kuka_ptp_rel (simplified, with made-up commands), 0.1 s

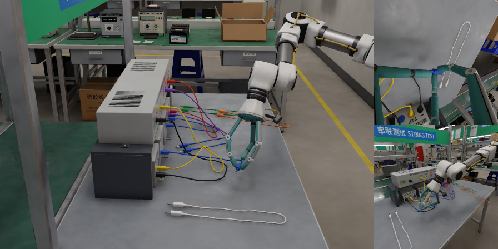R joints 115 35 -112 118 82 -39 22, 625 69 861, 24 52 -82, 34 74 57, 12, tips 0 -16 168, 11 4 198, -9 2 196. Torso joints 223. Base. Camera 736 1152 1460, 4 -92 -40, -100 -4 0

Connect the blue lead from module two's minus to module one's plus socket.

PTP_REL {A1 0.57, A2 0.27, A3 -0.08, A4 1.03, A5 -2.98, A6 -1.90, A7 6.36}
GRIP(0.0)
